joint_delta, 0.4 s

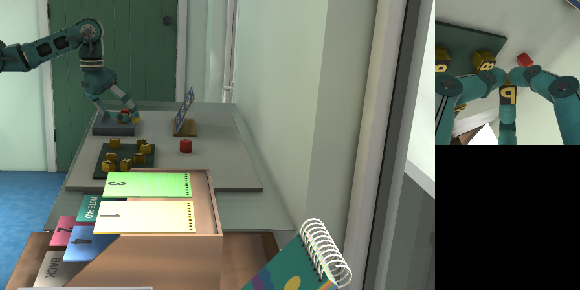R joints -26 6 108 -5 -112 1, 477 164 101, 65 20 -74, 66 33 67, 19, tips 0 -11 152, 9 5 153, -28 16 152. Torso joints 845. Camera 1122 -1120 517, -28 90 -33, 95 31 5

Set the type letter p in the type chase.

R434514512672508999486t500504498i495497497m515491494
